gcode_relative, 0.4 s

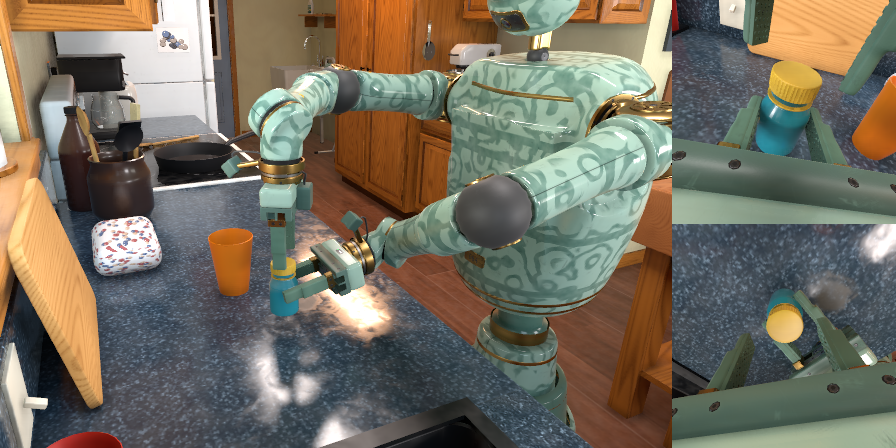R 558 17 140, 0 0 -100, -50 -87 0, 68. L 557 15 74, 98 -1 -22, -1 -100 1, 47. Camera 806 744 489, -39 -84 -37, -91 42 1

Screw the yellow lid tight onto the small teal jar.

T1 G91 G1 X-0.3 Y-0.5 Z-16.4
T2 G91 G1 X0.0 Y-0.1 Z0.0 A0.0 B0.0 C0.0 S37.0
